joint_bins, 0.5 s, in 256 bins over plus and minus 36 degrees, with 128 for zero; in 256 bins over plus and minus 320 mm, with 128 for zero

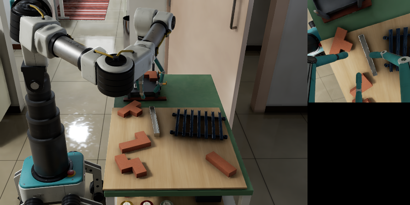R joints 82 51 -77 116 -96 97 -63, 435 -157 138, 1 0 -100, 59 -80 1, 61, tips 0 -37 199, 31 18 199, -33 19 200. Torso joints 310. Camera 264 -1342 840, 14 83 -53, 99 -16 2

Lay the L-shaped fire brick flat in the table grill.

99 198 125 132 118 92 43 90 128 128 128 128 128 128 128 128 128 128
